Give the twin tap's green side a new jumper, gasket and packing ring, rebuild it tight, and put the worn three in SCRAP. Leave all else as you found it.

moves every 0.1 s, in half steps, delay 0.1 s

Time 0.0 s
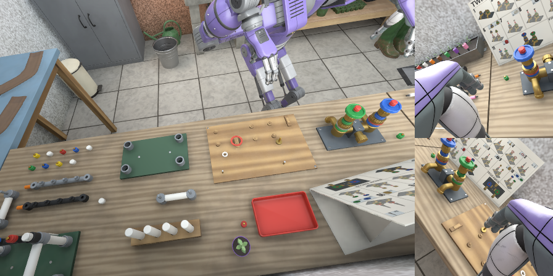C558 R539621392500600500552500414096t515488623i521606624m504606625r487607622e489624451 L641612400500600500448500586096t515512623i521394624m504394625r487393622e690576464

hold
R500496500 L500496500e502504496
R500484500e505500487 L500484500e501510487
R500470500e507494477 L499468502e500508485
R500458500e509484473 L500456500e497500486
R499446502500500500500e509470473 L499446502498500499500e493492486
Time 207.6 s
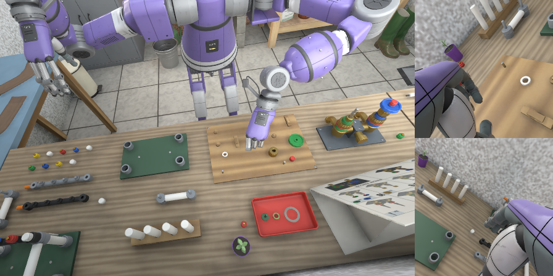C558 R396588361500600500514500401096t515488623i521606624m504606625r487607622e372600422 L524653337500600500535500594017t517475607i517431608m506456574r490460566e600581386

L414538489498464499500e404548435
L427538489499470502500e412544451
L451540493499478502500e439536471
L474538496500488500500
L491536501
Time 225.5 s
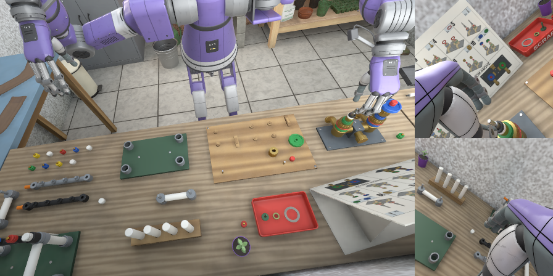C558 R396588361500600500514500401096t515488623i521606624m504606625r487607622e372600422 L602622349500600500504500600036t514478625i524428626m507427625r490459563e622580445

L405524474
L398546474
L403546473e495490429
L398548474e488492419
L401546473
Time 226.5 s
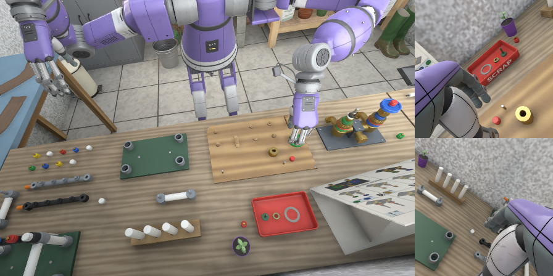C558 R396588361500600500514500401096t515488623i521606624m504606625r487607622e372600422 L554640336500600500504500600040t514480625i524425626m507426625r490460566e614580407

L467584491e475536462
L488572497
L496554498
L502540501
L500528500
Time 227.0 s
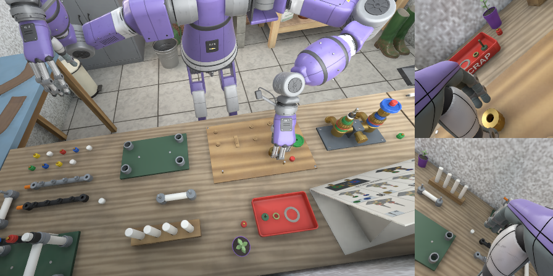C558 R396588361500600500514500401096t515488623i521606624m504606625r487607622e373600422 L546658333500600500504500600040t514480625i524425626m507426625r490460566e608588397

L500516500
hold
hold
hold
Lt501493500i500506500m500506500
Li500511500m500510500
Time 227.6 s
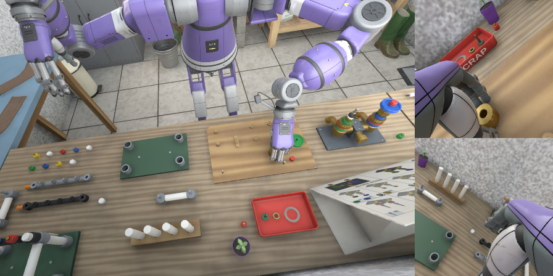C558 R396588361500600500514500401096t515488623i521606624m504606625r487607622e373600422 L546662333500600500504500600039t515480625i524426626m507426625r490460566e608590397

Lt500494500i500506500m500505500
Lt500495500i500505500
Lt500493498i499502499m499502499
Lt501488497i499505499m499506498r500500497
Lt502484495i499507497m499509496
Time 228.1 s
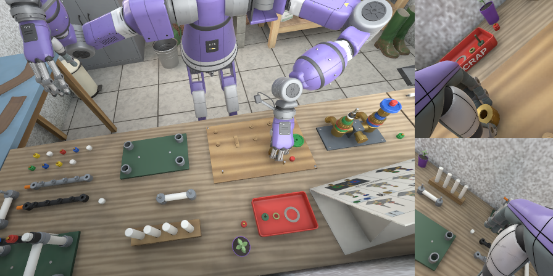C558 R396588361500600500514500401096t515488623i521606624m504606625r487607622e373600422 L546662333500600500504500600026t515473625i524433626m506432626r490460565e608590397

Lt501486496m500508497r500500497
L504490502500494500500t501485496i499509498m500509497r500500497
L512474503500484500500
L529458508500462500500r500500497
L553448513500434500500e510480508
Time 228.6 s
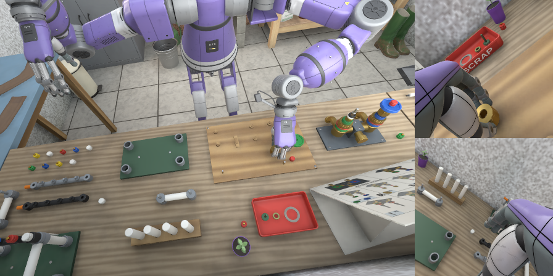C558 R396588361500600500514500401096t515488623i521606624m504606625r487607622e373600422 L548659334500600500497500600024t515473624i524434626m506433625r490460560e608590397

L574440519500410500500t501484496r500499497e507478505
L586432522500392500500e500474496
L592428524500384500500e497476492
L597424522501378498500r500499499e494476489
L594426523503382499500e492464488
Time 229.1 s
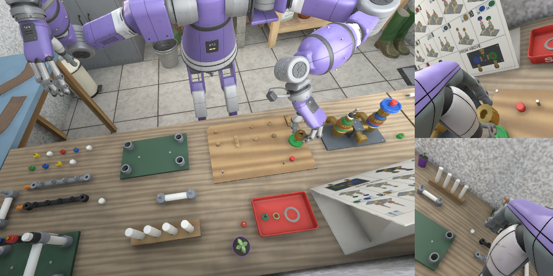C558 R396588361500600500514500401096t515488623i521606624m504606625r487607622e372600422 L567643339499600499422500563024t515473624i524435626m506433625r490459557e610584398

L596424524503380499500e493438491
L593426525501380498500r500499499e491418494
L594426523501380498500e489410500
Re499498502 L592426523501384498500e485412505
L589432521503390499500e484418508
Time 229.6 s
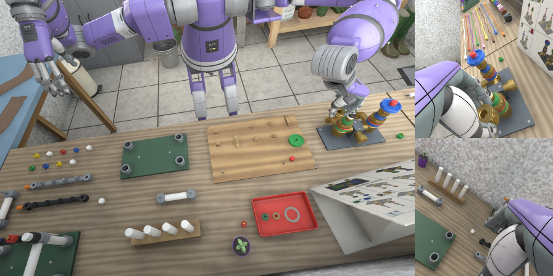C558 R396588361500600500514500401096t515488623i521606624m504606625r487607622e372600422 L591624345499600499407499464024t515473624i524435626m506433625r490457556e608569398

L574458519503406499500e484446502
L551492512500434500500e492478499
L527528507501466498500
L512530503
L502522501
